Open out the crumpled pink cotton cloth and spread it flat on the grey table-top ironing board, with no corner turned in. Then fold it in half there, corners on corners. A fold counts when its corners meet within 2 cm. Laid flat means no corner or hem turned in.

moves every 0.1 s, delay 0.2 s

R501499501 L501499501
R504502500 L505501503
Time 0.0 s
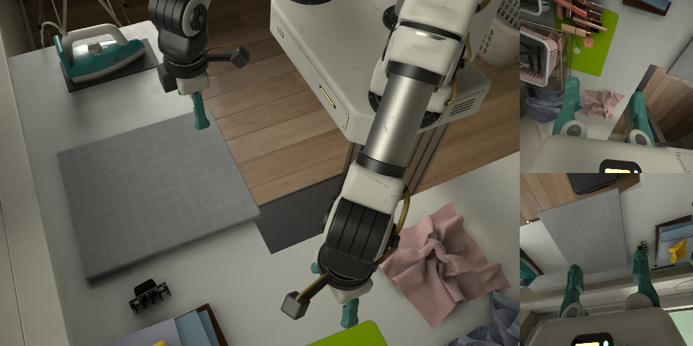C555 R473655391500600500542500409072e507565451 L528667312500600500458500591072e552564368

R508507497500501498491 L512505505500500500491
R515514493501501497500 L521510508500499500500
R523520488502501496486 L531515511500499500493
R529525485502502494500 L539519514500499500500
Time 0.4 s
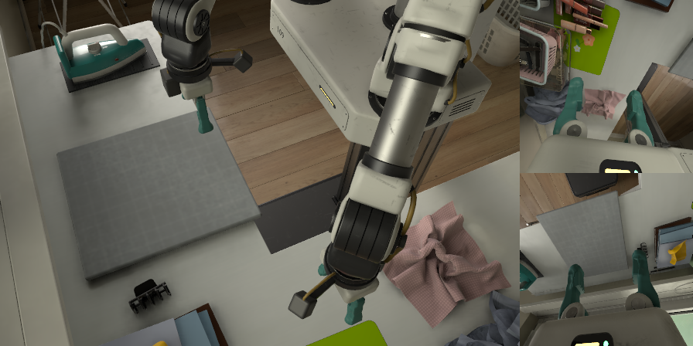C555 R475658390502600501541500409064e507566450 L532668313500600500458500591063e553564368

R532528483502502493492 L544522516500499500493
R533531482502502493500 L547523517499498500500
R533531482501502494493 L547523517499498500492
R534530482501502493500 L547523517
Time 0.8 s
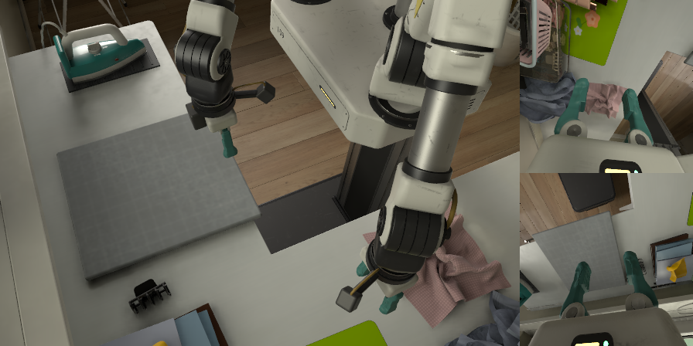C555 R487669382511599505539500408048e505571442 L549678319500600500456500590049e557564367

R535530482502502493494 L548524517500499499494
R535531483502503493500 L546524519500499499500
R535531484501503493494 L545525521500499500495
R537532485501502493500 L543525525500498500500
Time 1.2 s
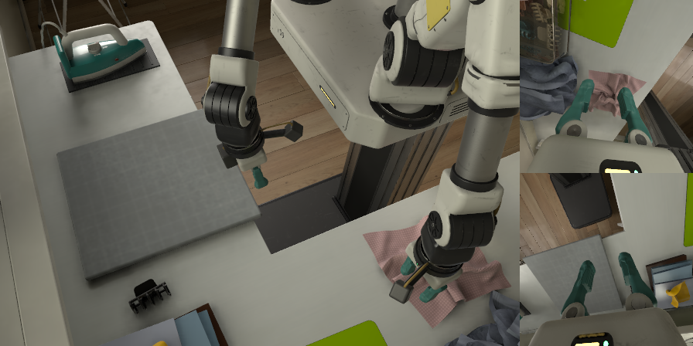C555 R502683374521598508536500407035e504580431 L569688326500600500455500589035e564566362

R539531487501502493496 L540525528500498499496
R541531489501502493500 L538526531
R541530491502502494500 L535526534500499500500
R542530495502502494500 L531526538500498500500
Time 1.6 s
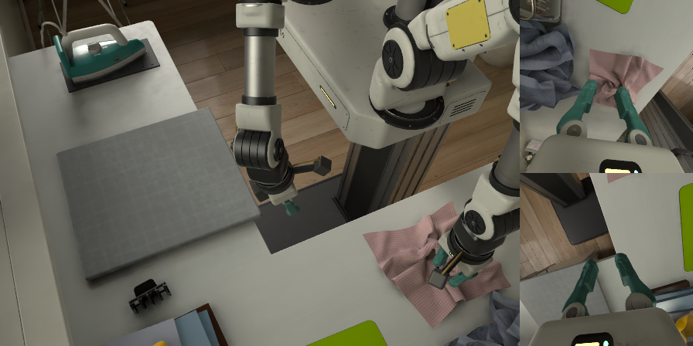C555 R518697368531595510532499405025e504592421 L587700336500600500453500588026e577571356

R542529497501503494500 L527525541500498499497
R542527500501502494500 L522524543
R542526503501502494497 L517524546
R541525504500502495500 L514524548500499500500
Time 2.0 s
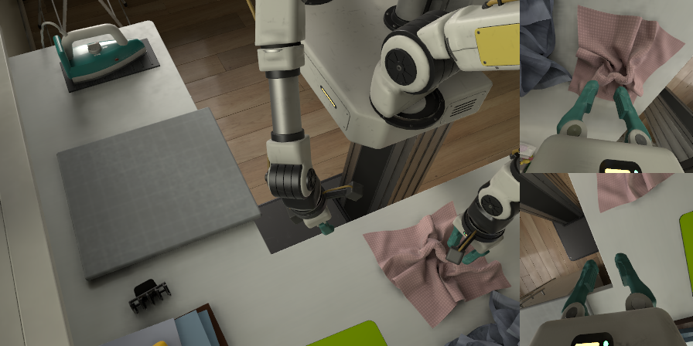C555 R536710365540591512529500404025e509604414 L599711353500600500451500587023e595580355

R542525505501502495500 L513524549
R540523505501502495500 L512522546500499500500
R536521504500502495500 L511520542e524528510
R529517504500501496500 L509516535500499499500e515525503
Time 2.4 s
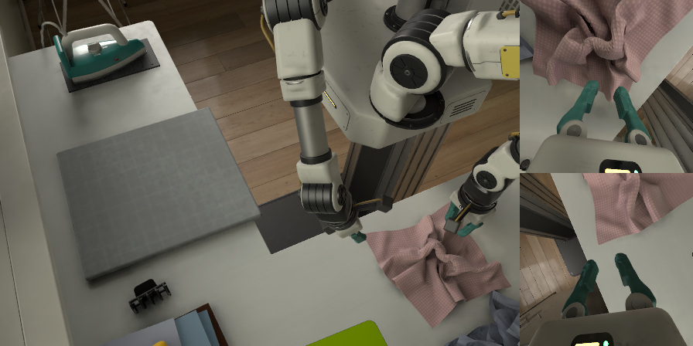C555 R554721367547587513527500404024e514615410 L605722373499600500450500587023e612592360

R520512503500501498500 L506512525e508519499
R511506501500501499500 L503506514e503511498
R504502500500500499500
hold
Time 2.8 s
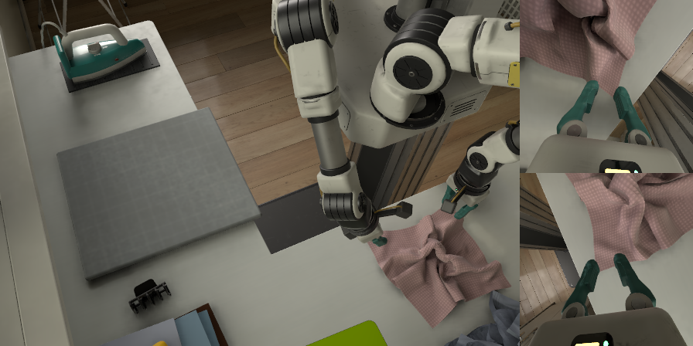C555 R566728368550585513525500403022e519623408 L609729386500600499449500586023e620602364

hold
hold
R499499501
hold
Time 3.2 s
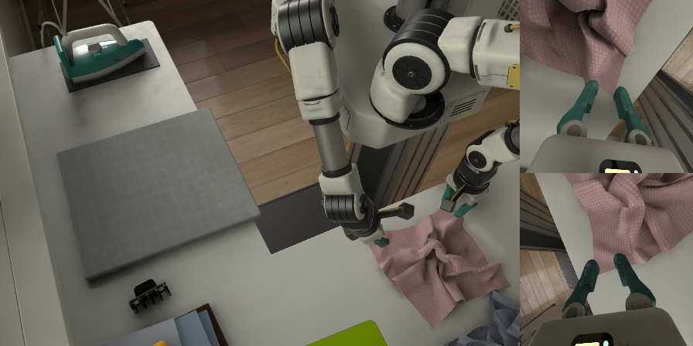C555 R566728368551585513526500403022e520624408 L609729386500600500449500586023e621603363

L499499501
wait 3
R499501501 L500501501
R500503502 L500503501
R500504502 L500504501e499507494
R500505502 L501505501e499507493
R499505502 L501505501e499507494
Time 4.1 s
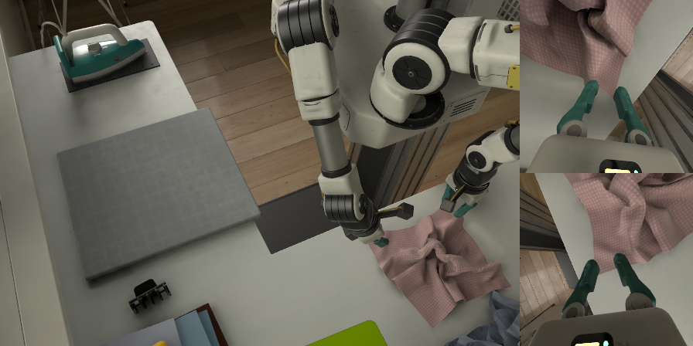C555 R566729369551585513526500403022e520625408 L609730387500600500449500586023e621604363

R499505503 L501505501500499500500e499506494
R499505502 L501505501e500506496
R500505502 L500505501e500506496
R500504502 L500505501e499506495
